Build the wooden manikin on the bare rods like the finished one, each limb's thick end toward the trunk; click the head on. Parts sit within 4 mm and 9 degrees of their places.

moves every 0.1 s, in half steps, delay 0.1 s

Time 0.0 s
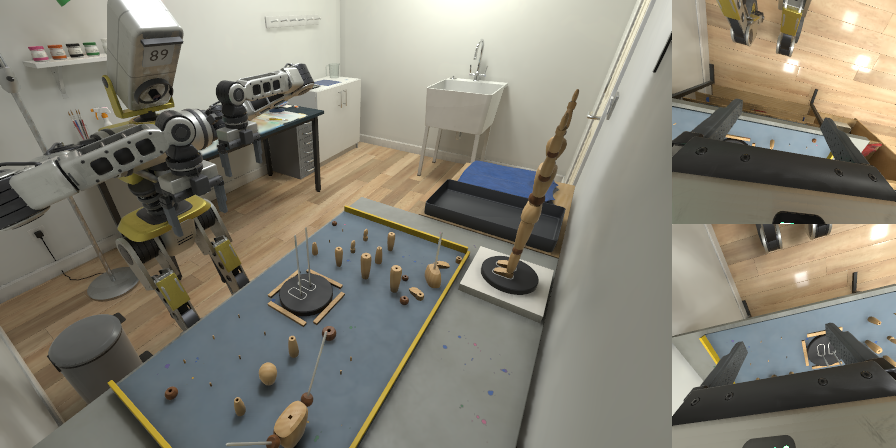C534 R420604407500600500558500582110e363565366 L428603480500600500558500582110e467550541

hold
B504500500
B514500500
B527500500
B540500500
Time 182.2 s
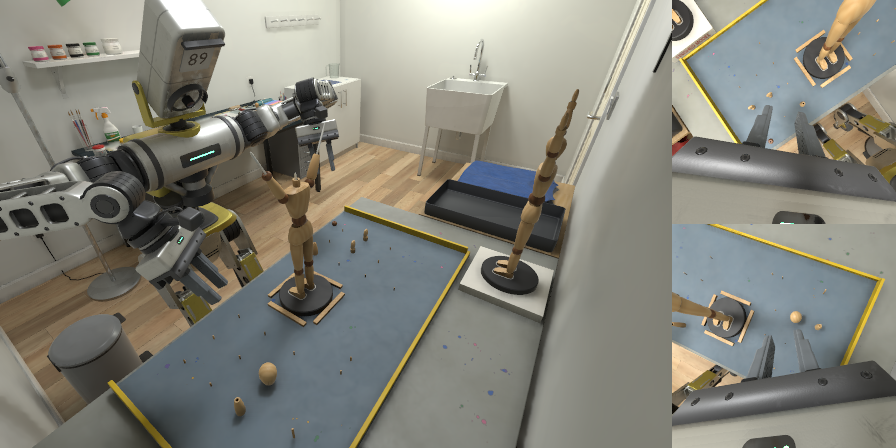C534 R448604350550587500499500400028e349563342 L492601461519588457402513485033e484570555

L510586557496500507500
L509588553496500507500
L507592552498498507500e428554549
L504594550497498505500e426548541
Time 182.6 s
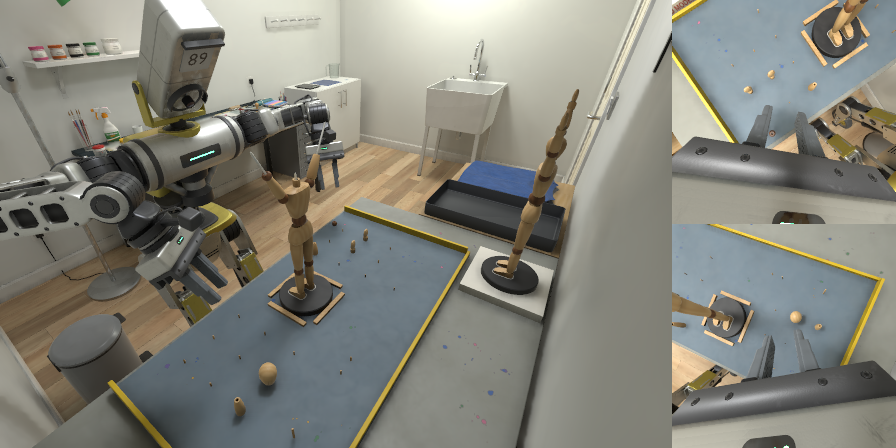C534 R448604350550587500499500400028e349564342 L494621473514588455402508484033e469584568

L504592549495500505500e426540533
L506592548498500507500e436526526
L505586544498498507500
L504576540497498505500
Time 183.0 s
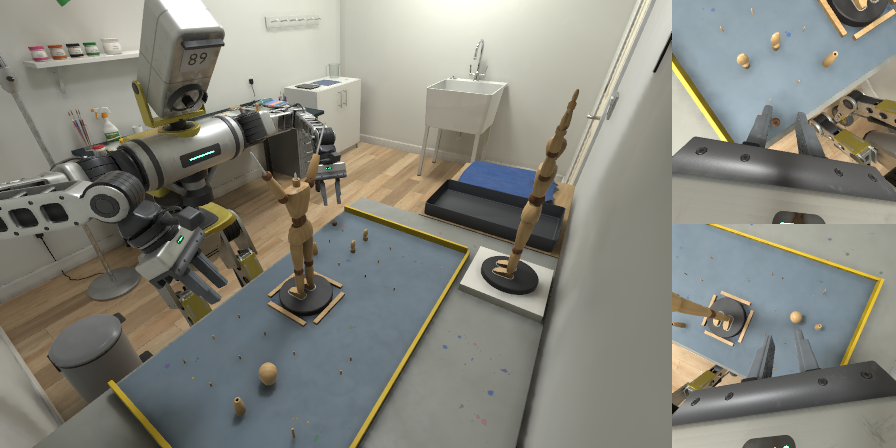C534 R448604350550587500499500400028e349563342 L495641484510587452401502484033e455590574

L503556530
L501538520499500502500
L500518510
hold
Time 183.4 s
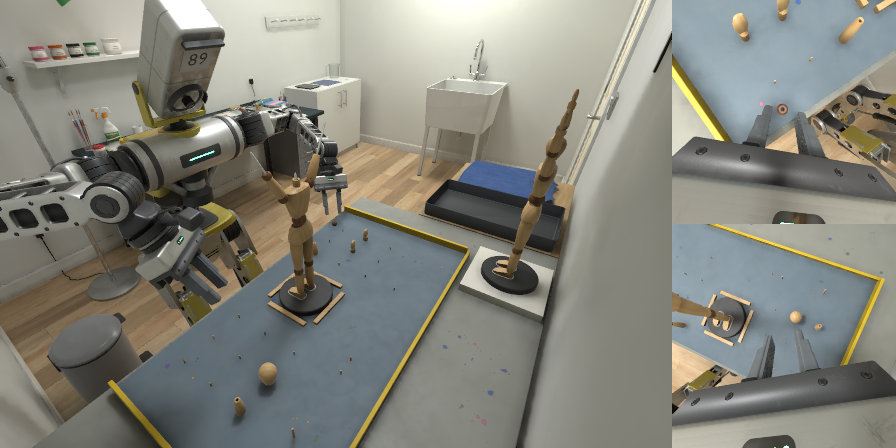C534 R448604350550587500499500400028e349563342 L495650489509586450401500483033e451590575

hold
hold
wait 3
L501516489
L505532480e542482487
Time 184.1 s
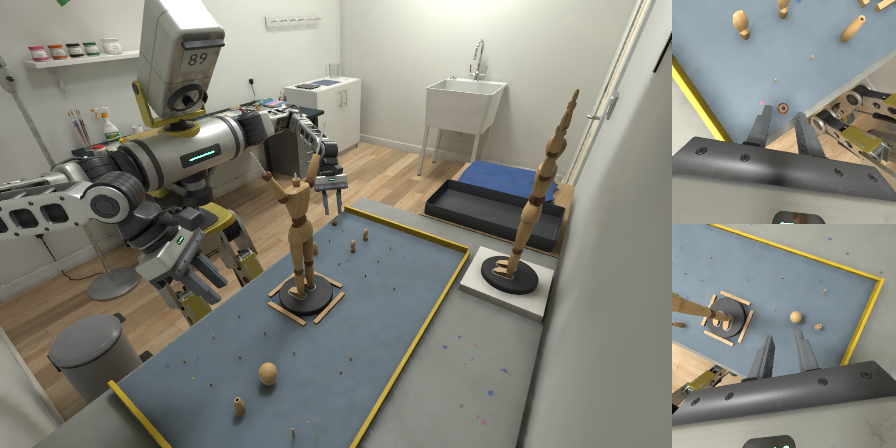C534 R448603350550587500499500400028e349563342 L495651488509586451401500483033e453590575

L505538480e550470486
L502532483e543478483
L501518489e523490492
hold
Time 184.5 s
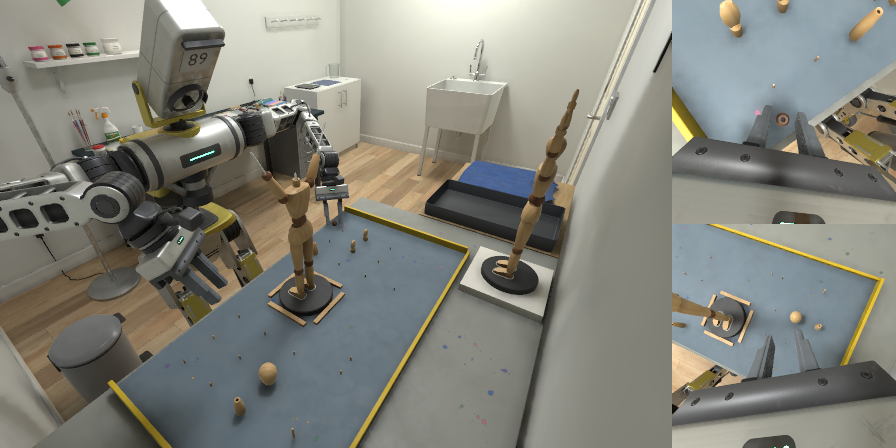C534 R448604350550587500499500400028e349563342 L496658484509587451401500483033e461585572

hold
L498500500500500500467
hold
hold
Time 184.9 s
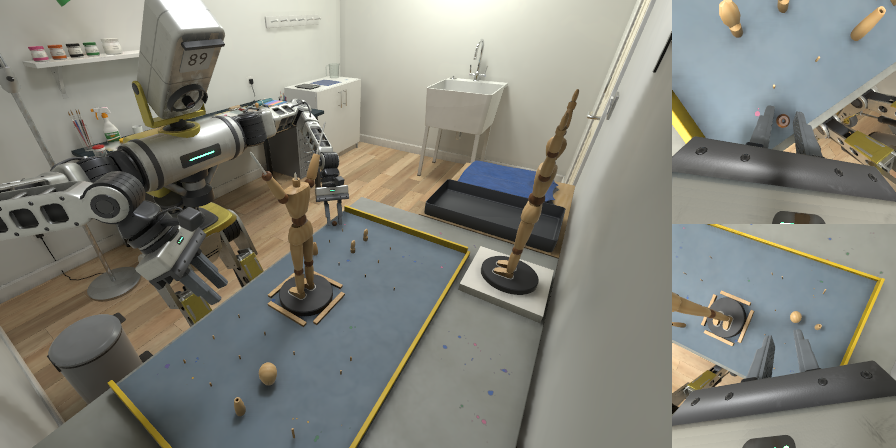C534 R448604350550587500499500400028e349563342 L496658484509587451401500483017e461585572

L500500500
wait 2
L500482500
L501460496e495490503
L500440484497500503500e498494500
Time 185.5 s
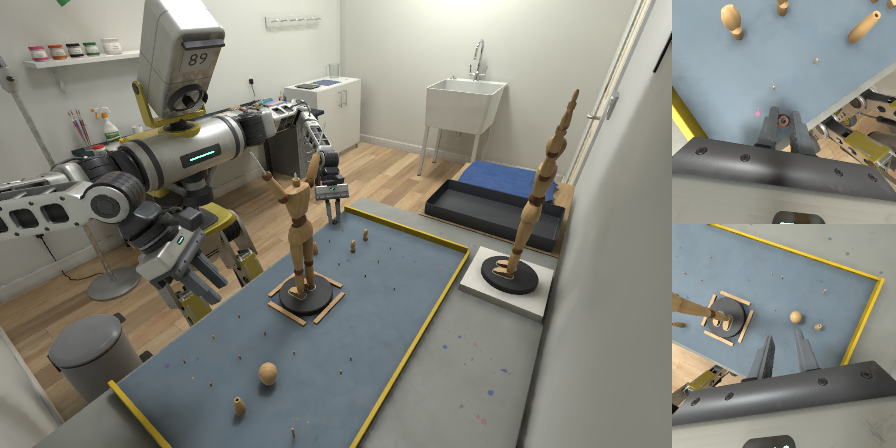C534 R448604350550587500499500400028e349563342 L496653484509586451401501483017e460584572

L498424467493500506500
L500412457491500506500
L498408449491500506500
L497408447489500507500
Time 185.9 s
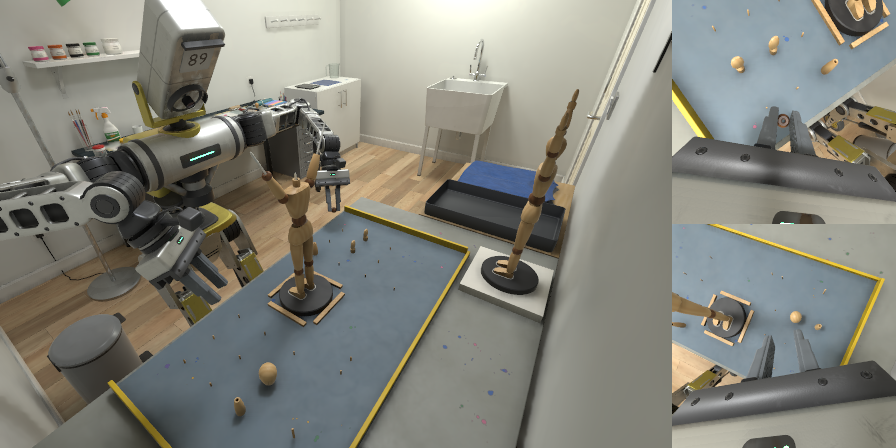C534 R448604350550587500499500400028e349563342 L496635475505584446402495483017e464584571

L497408447487500507500
L497408447488500509500
L499406447490500509500
L499406447489500507500
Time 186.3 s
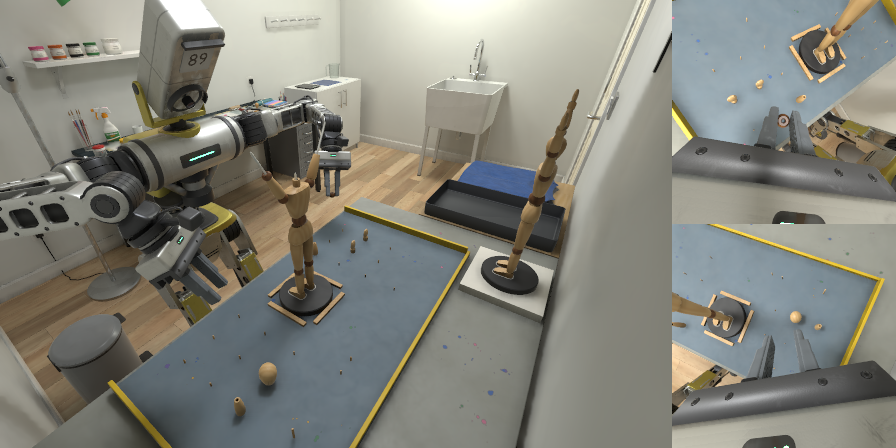C534 R448604350550587500499500400028e349563342 L495614463500579439402488484017e473580565

L497406447489500507500
L497408447487500507500
L499408447487500507500
L499406447489500507500e537456458
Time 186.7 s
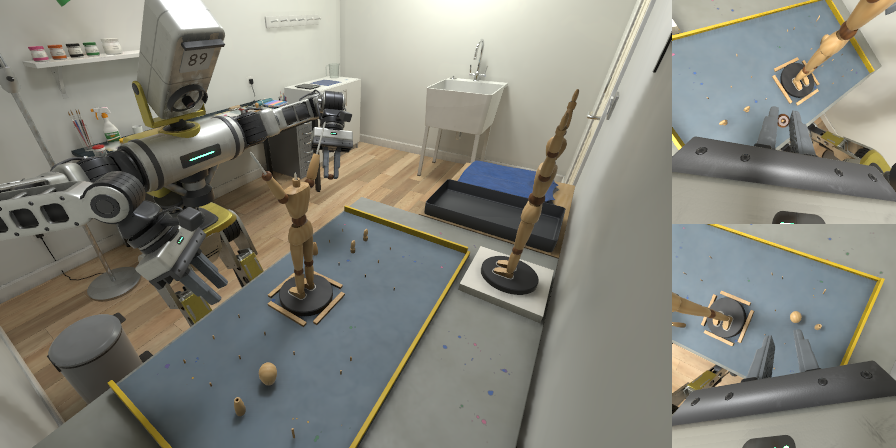C534 R448604350550587500499500400028e349563342 L494594452496574433403481485017e483574556

L499406447489500507500
L498406449489500507500
L498408449488500509500
L499408447487500507500
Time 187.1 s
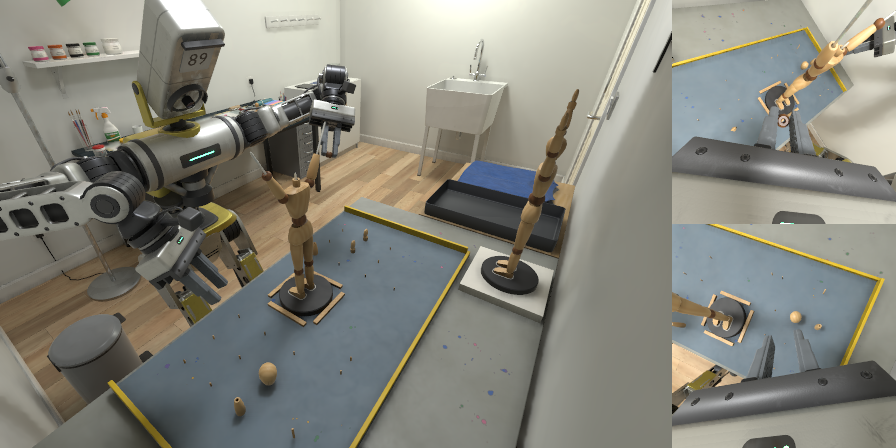C534 R448604350550587500499500400028e349563342 L494573440491568427404474487017e490564546

L500408449489500507500
L499414453489500507500e513456453
L498426459491500506500
R500500500 L499444469493500504500
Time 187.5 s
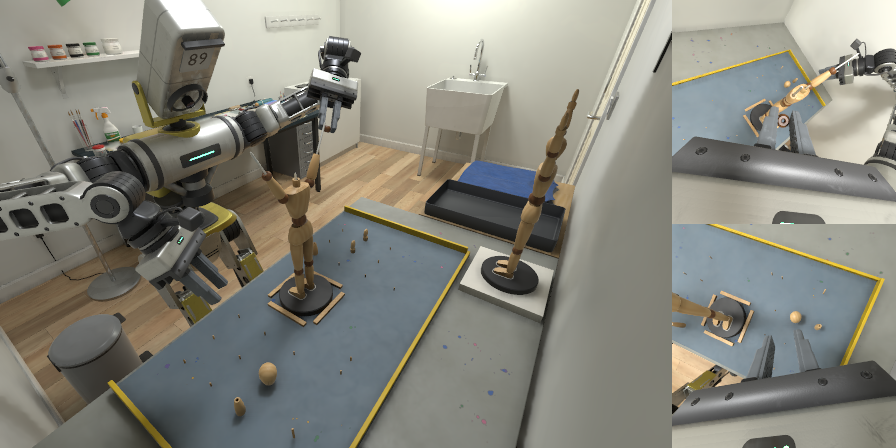C534 R448603350550587500499500400028e349563342 L494554430488562423406468489017e494555535

L499462480494500501500
L500482490
hold
L502500500
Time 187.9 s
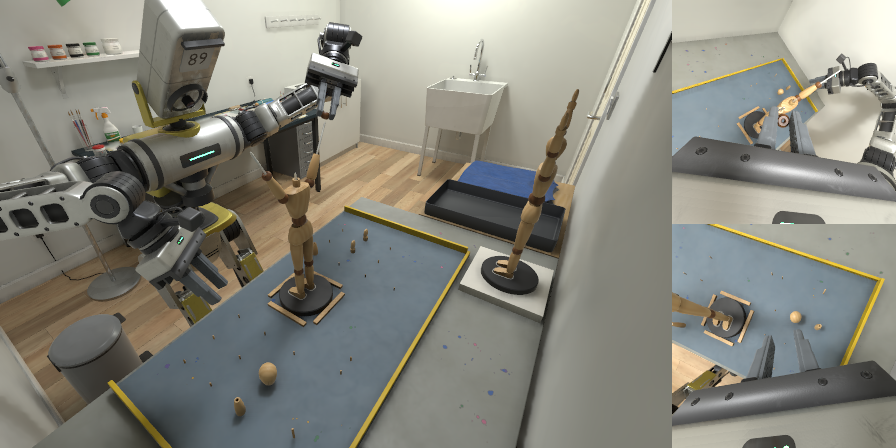C534 R448604350550587500499500400028e349563342 L493549427488560421406467490017e494553532

hold
L500500500
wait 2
L501500498
L502500493
L502498491
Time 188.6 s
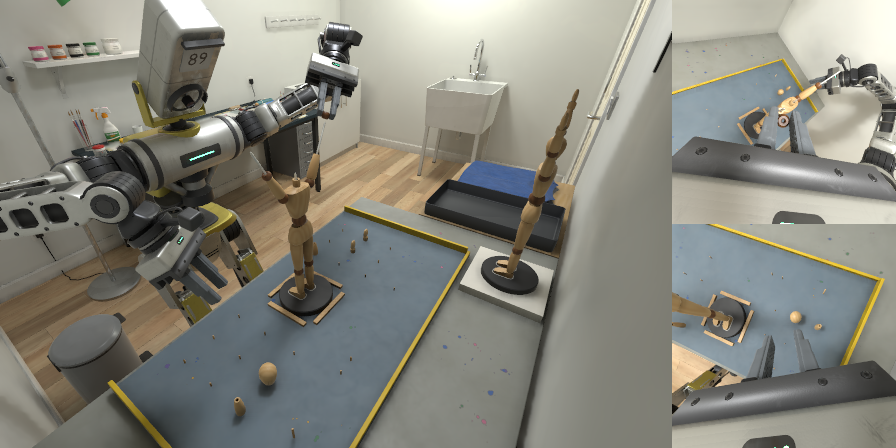C534 R448604350550587500499500400028e349563342 L494549426488560421406467490017e494552532

L502498491
L502498491
L501498489
L501498489
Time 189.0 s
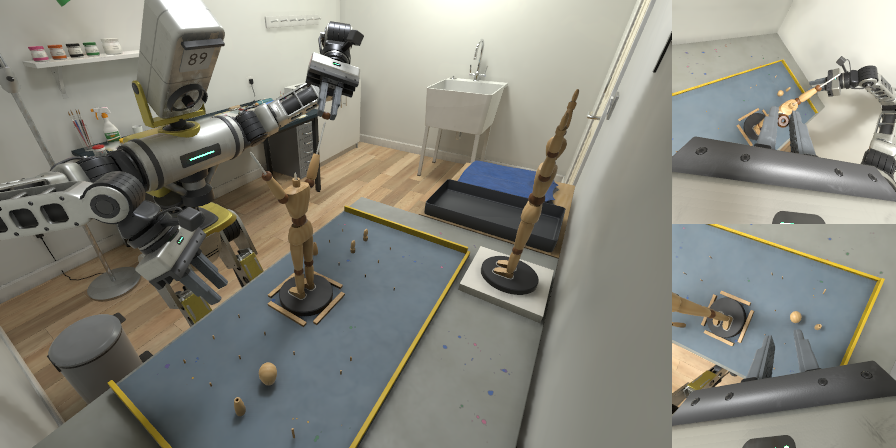C534 R448604350550587500499500400028e349563342 L494549424487560421406467490017e495552530

L501498489
L500502492
L500506492
L499508494
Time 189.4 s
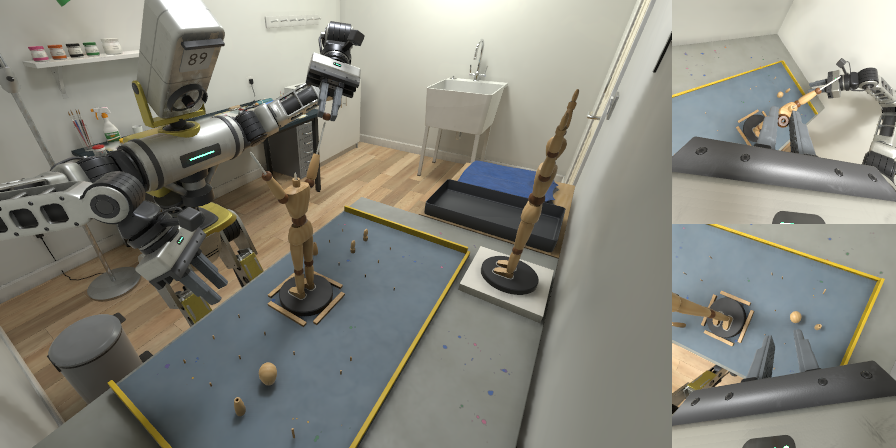C534 R448604350550587500499500400028e349563342 L494549422488560421406467490017e495551528

L497508497
L497508497
L497508497
L499508496
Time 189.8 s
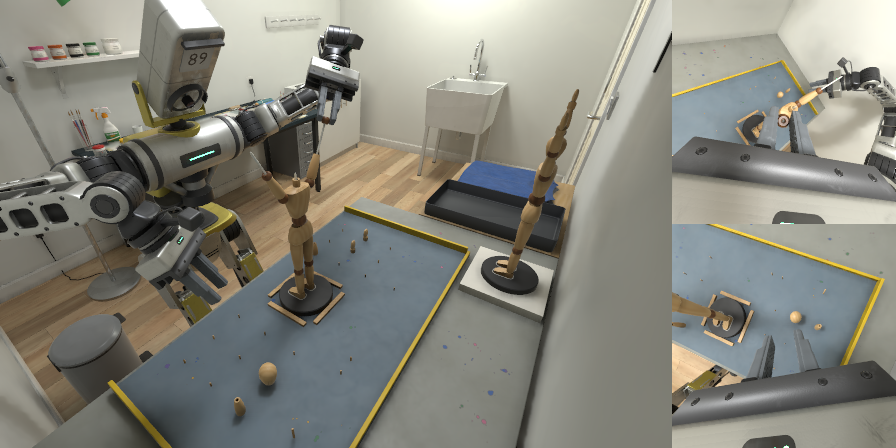C534 R448604350550587500499500400028e349563342 L493551421488560421406467490017e495552528

hold
hold
hold
L495514495498500500508
L489530488
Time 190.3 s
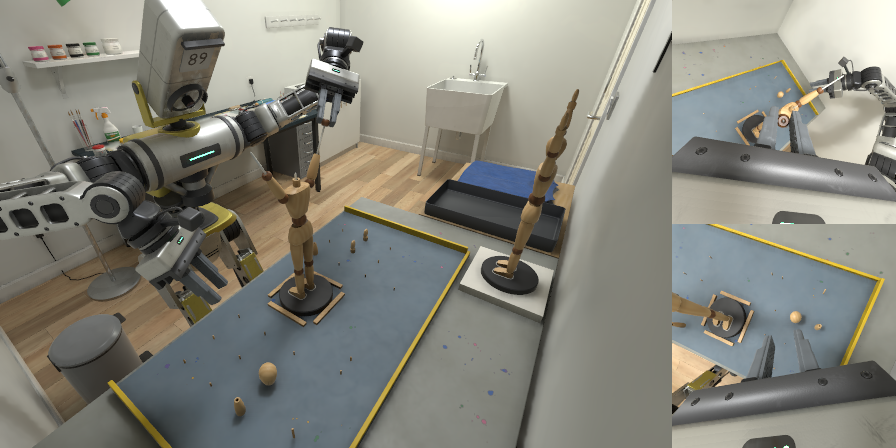C534 R448604350550587500499500400028e349563342 L493551421488560421406467490017e496552528

L485546481500500500500
L482554478
L485548479
L490532486e500500498
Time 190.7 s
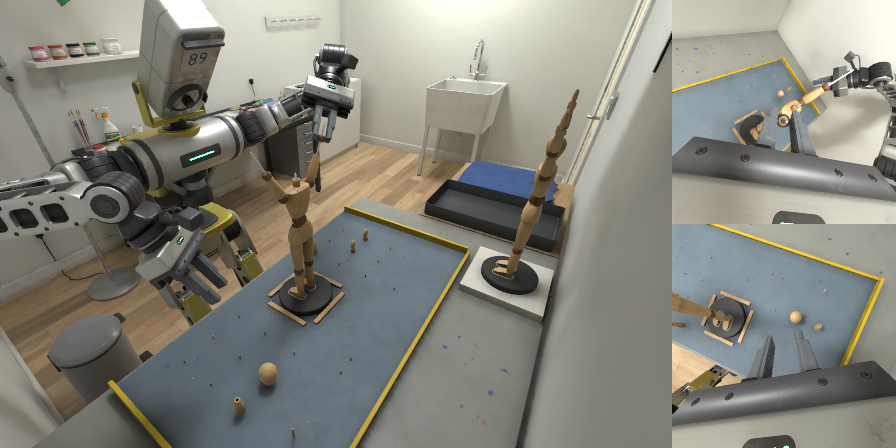C534 R448604350550587500499500400028e349563342 L490562417488560421406467490018e497555528

L494516493
hold
hold
hold
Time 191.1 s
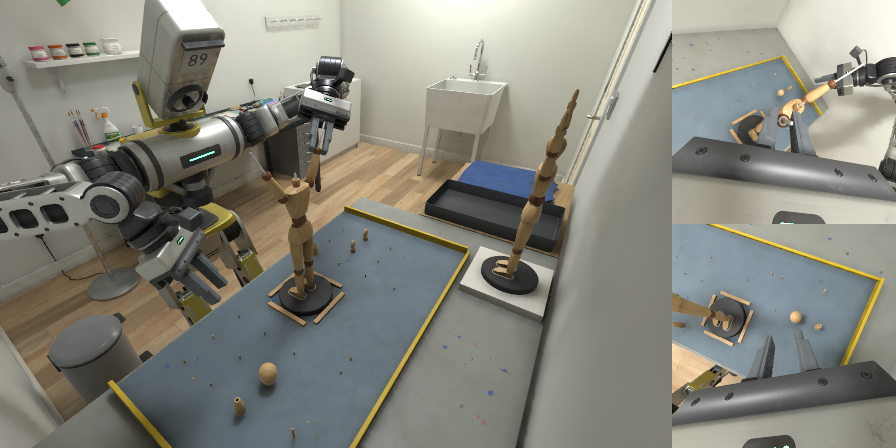C534 R448604350550587500499500400028e349564342 L489565415488560421406467490018e497554528

L500500500500500500510
L500500500500500500508
hold
hold
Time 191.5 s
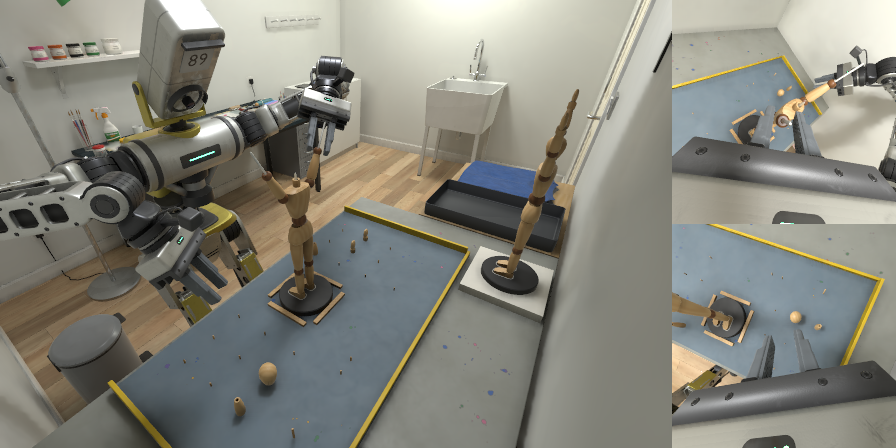C534 R448604350550587500499500400028e349564342 L489565415488560421406467490026e497554528

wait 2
R500514492500500500505 L502492510
R500532484500502500500 L503484522
R498552474 L506476532
R496566466500504500500e489516499 L505474536
